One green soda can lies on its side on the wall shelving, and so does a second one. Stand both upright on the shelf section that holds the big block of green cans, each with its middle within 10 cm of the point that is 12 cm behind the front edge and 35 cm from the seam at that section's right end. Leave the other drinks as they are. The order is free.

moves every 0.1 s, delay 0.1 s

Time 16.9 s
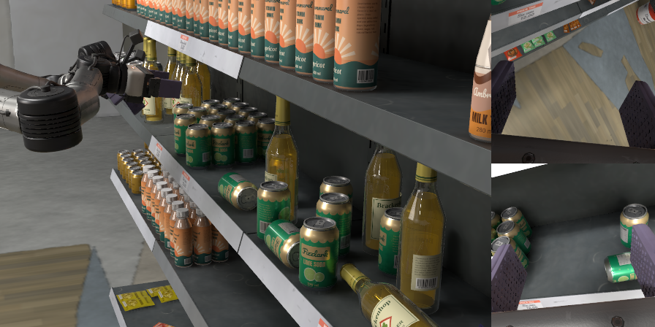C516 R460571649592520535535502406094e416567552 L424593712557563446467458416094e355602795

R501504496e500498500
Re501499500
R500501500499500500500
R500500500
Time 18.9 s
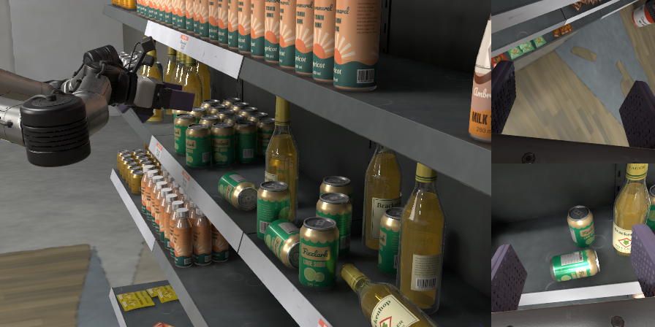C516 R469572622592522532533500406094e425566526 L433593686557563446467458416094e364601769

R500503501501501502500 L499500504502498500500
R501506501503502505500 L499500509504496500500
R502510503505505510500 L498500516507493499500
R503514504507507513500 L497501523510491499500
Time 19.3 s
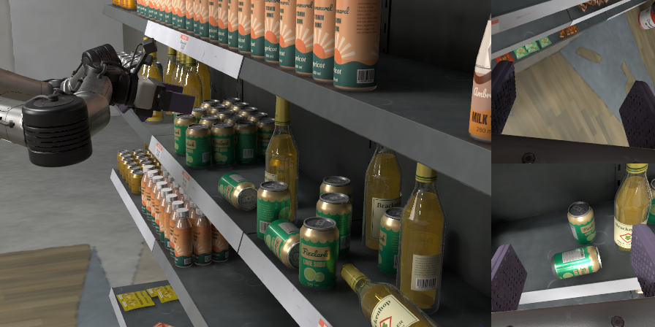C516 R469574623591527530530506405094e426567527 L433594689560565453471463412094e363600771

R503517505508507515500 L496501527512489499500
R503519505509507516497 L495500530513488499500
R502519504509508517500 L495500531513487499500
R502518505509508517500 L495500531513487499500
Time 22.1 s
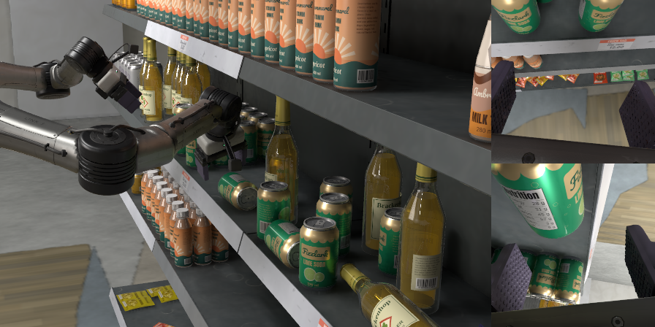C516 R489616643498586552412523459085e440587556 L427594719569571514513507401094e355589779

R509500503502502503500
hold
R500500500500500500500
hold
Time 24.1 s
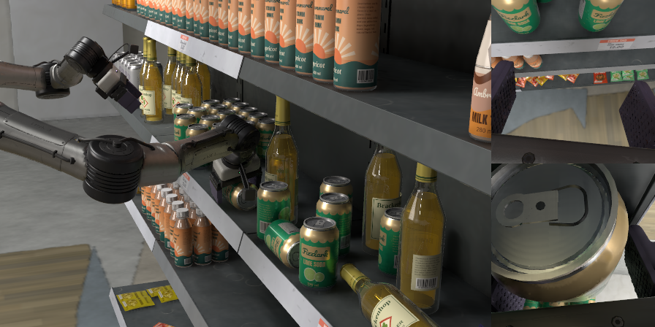C516 R494631646496585553411521460075e440593561 L427594719569571513513506401094e355589779

R500500500500500500460
R500500500500500500460
R500499500500500500490
R499496499500500500490
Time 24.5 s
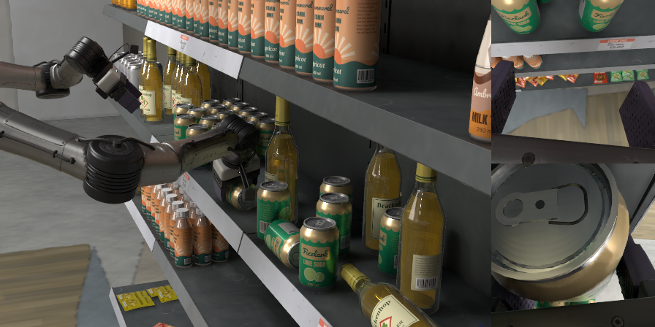C516 R494631646496585553411521460066e440593561 L427594719569571513513506401094e355589779

R498491499500500500490
R498484499
R498479499
R497480498
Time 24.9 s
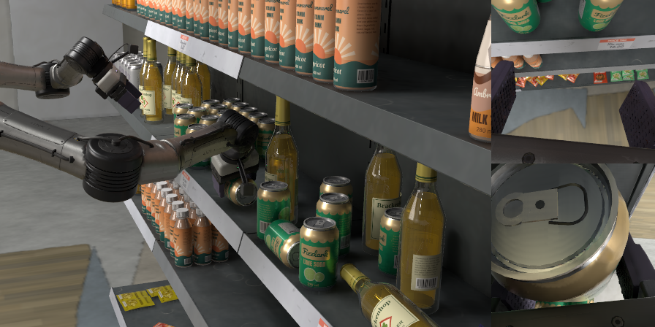C516 R493626645496585553411521461066e440591560 L427594719569571513513506401094e355589779

R498486498
R499492499
R500497500
hold
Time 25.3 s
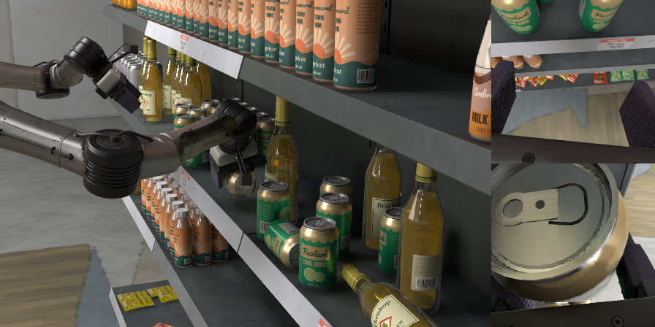C516 R492622645496585553411521460066e440590559 L427594719569571513513506401094e355589779

hold
hold
hold
R497498498499498498500
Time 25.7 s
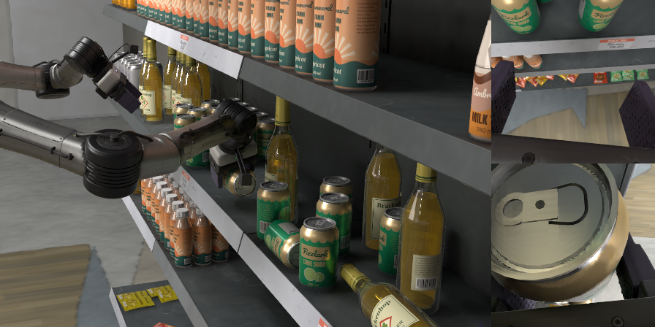C516 R492622645496585553411521460066e440590559 L427594719569571513513506401094e355589779

R493497497497496495500
R487495494495494491500
R482494492494492488500
R479493491493490486500
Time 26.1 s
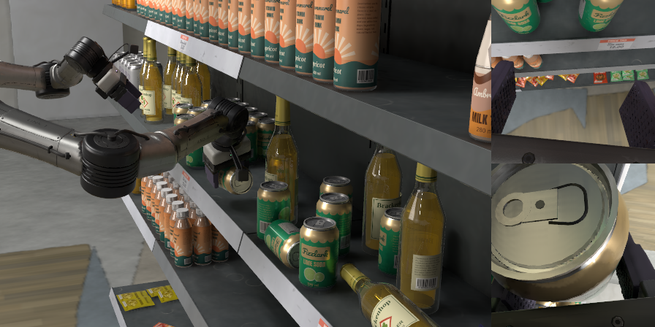C516 R487621643502588548417528452066e439588554 L427594719569571513513506401094e355589779

R480494492492489485500
R485494498492488485500
R492495506492488485500e502491500
R500497514492488484500e507492512
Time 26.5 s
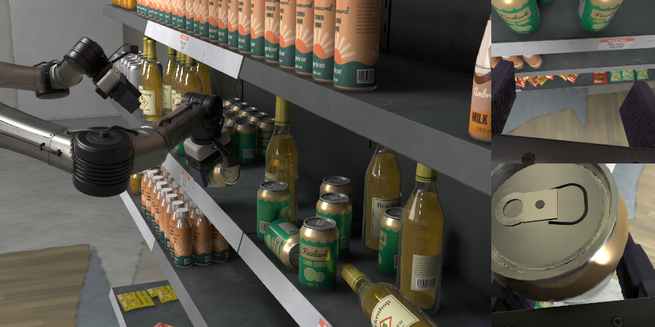C516 R481619642514591539433538436066e438585551 L427594719569571513513506401094e355589779

R506498520493489484500e509494519
R509498523493489484500
R510498524492489484500
R510498524492489484500
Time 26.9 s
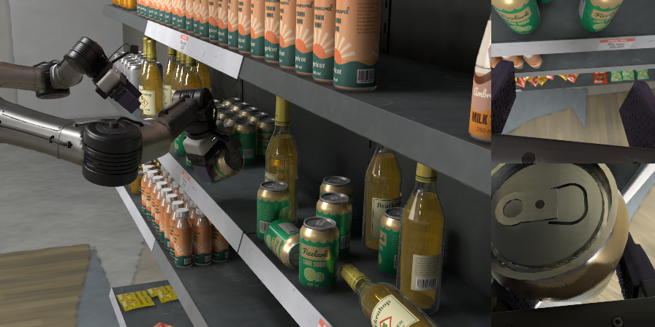C516 R484619651529590533454544423066e442583559 L427594719569571513513507401094e355589779

R510498524492489484500
R510498524492489484500
R510498524493489484500
R510498525493489484500
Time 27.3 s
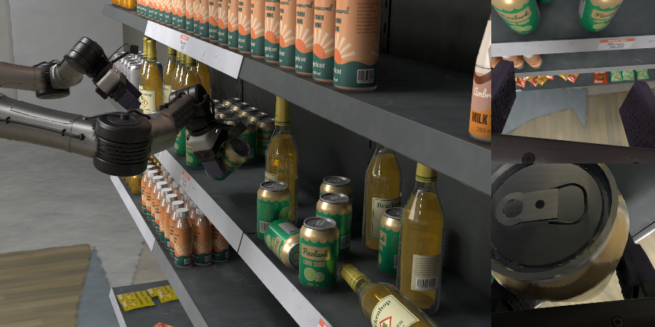C516 R488619660544585529477542412066e444582569 L427594719569571513513507401094e355589779

R510498525492489484500
R509497525492489484500
R509498524492489484500
R509498524493489484500
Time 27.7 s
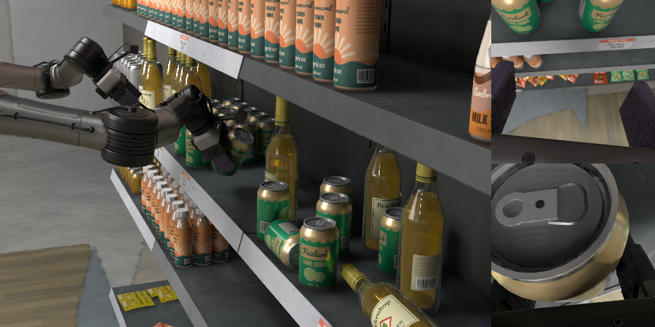C516 R492618671557577528500534406066e446581578 L427594719569571513513507401094e355589779

R509498525493489484500
R509497525492489484500
R510497525492489484500
R512500524492488484500
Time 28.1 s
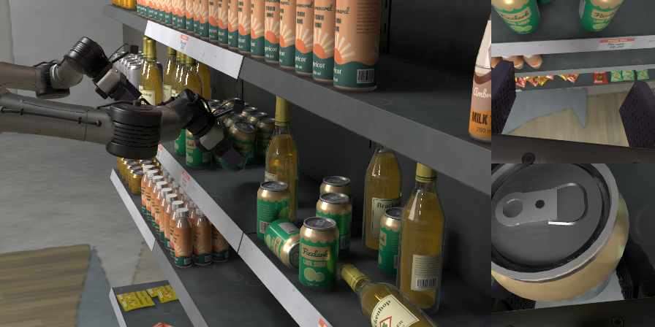C516 R496618681569566530522521405066e446580587 L427594719569571513513507401094e355589779

R514505522493489485500
R518512519493489486500
R521517515494490486500
R519518510495493489500
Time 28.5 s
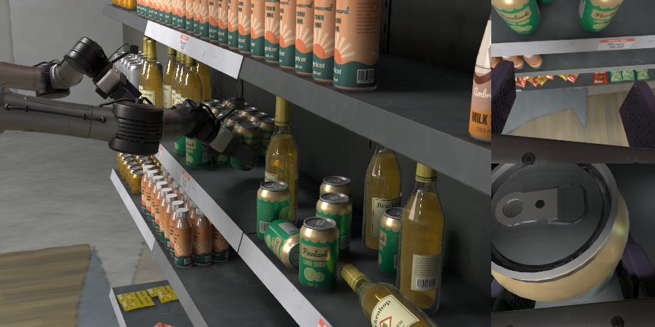C516 R503622689576554536539505408066e446582595 L427594719569571513513507401094e355589779

R513516506497496493500
R507513504
R504511501500499499500
R502507500
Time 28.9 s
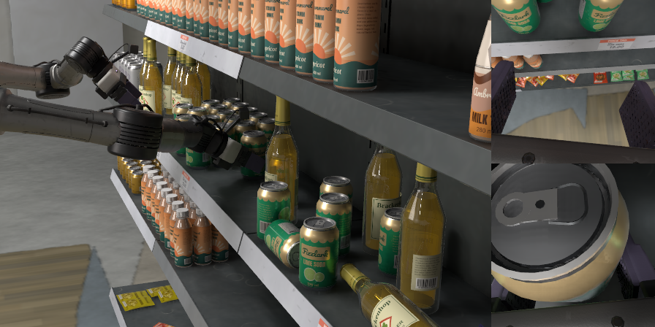C516 R507628691578550537543500410066e445586599 L427594719569571513513507401094e355589779

R501504500
hold
hold
hold
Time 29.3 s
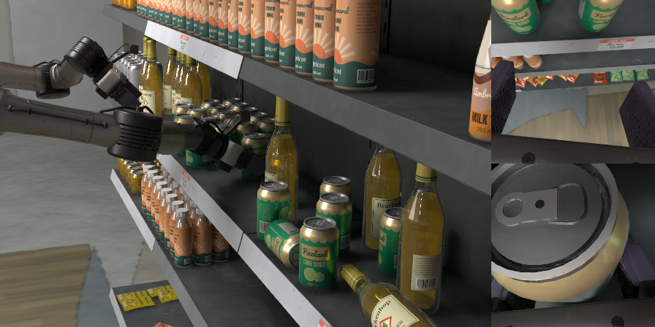C516 R507628691578550538543500410065e444586599 L427594719569571513513506401094e355589779

R500503500500500500516
hold
hold
hold
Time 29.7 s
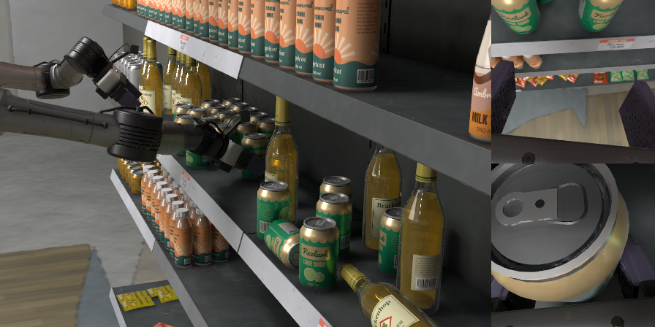C516 R507628691578550538543500410065e444586599 L427594719569571513513506401094e355589779

hold
hold
hold
hold
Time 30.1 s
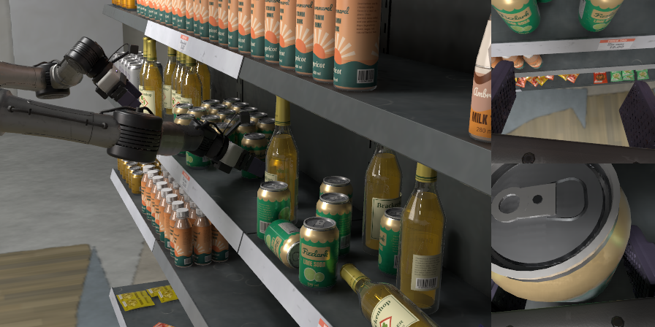C516 R507629691578550538543500410081e444587599 L427594719569571513513506401094e355589779

R498499499500500500506
R494498497
R487496493500500500507
R479494489
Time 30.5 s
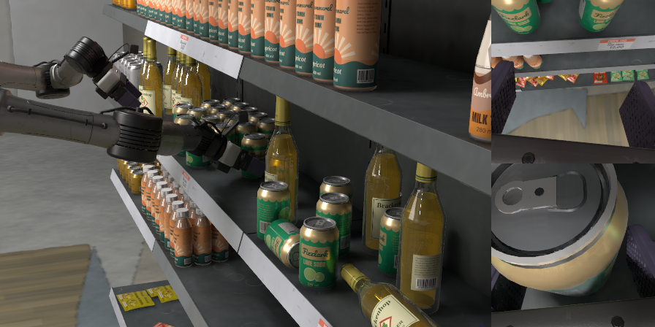C516 R504628690578550538544500410094e445586597 L427594719569571513513506401094e355589779

R472491486
R468486485501500498500e503492476
R466480484502500496500
R464475483503500494500
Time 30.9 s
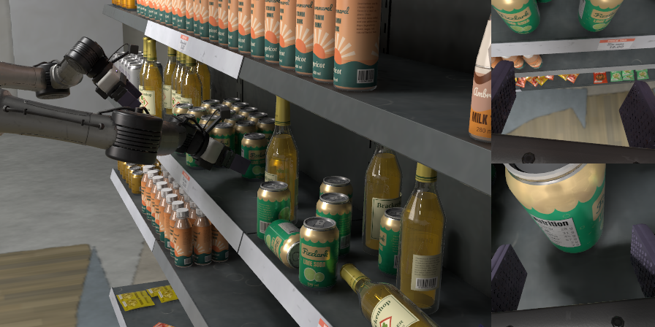C516 R492623684579547538544500410094e446584587 L427594719569571513512506401094e355589779

R463471483503500493500
R463468483504500492500
R464466483504500492500
R463465482504500491500
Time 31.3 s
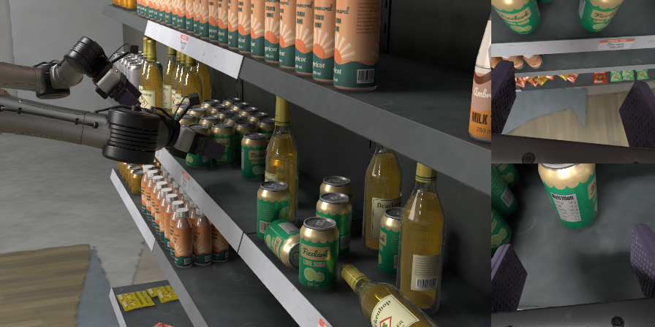C516 R477610677584537541544500410094e446581577 L427594719569571513513506401094e355589779

R464466483504500491500
R466469484504501492500
R473475487503501493500
R481482491502500495500
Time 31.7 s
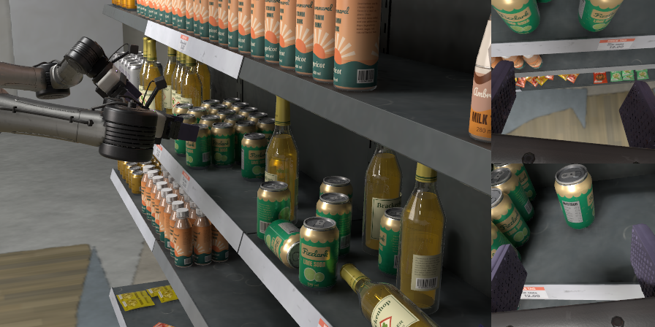C516 R463598670587525542543500410094e446578573 L427594719569571513513506401094e355589779

R489490495502500497500
R496495498
hold
hold
